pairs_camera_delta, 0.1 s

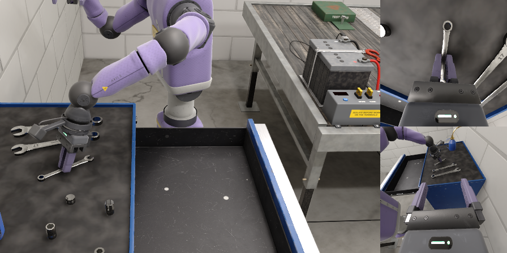R -361 -374 1278, 6 69 -73, -99 -2 -10, 68. L -291 90 1005, -32 89 33, -65 -46 61, 10. Camera 1631, 6 -83 -56

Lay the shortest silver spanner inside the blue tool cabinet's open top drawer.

R: position x=+0 y=+0 z=+0 rotation rx=-0.1 ry=+0.0 rz=+0.0 | L: position x=+1 y=-13 z=-9 rotation rx=+0.0 ry=+0.0 rz=+0.0 grip=-10
